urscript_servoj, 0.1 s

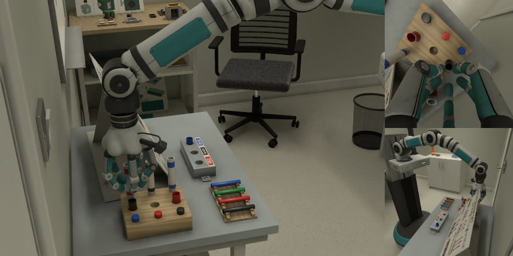R joints -14 68 52 0 60 7, 750 180 113, 0 0 -100, 99 12 0, 30, tips 0 -23 147, 22 -7 147, 14 19 147, -14 19 146, -22 -7 146. Torso joints 774. Base. Camera 490 1110 714, 11 -89 -44, -99 -11 -3
servoj([-0.2521, 1.1923, 0.9045, 0.0040, 1.0464, 0.1264])
rq_move(206)
set_thumb([0.000, -0.023, 0.147])
set_index([0.022, -0.007, 0.147])
set_middle([0.014, 0.019, 0.147])
set_ring([-0.014, 0.019, 0.146])
set_little([-0.022, -0.007, 0.146])
set_torso([0.774])
set_base([0.000, 0.000, 0.0000])

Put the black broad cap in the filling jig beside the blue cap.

servoj([-0.2523, 1.2433, 0.8826, 0.0042, 1.0141, 0.1264])
set_middle([0.014, 0.020, 0.146])
set_ring([-0.013, 0.019, 0.147])
set_base([0.000, 0.000, 0.0001])
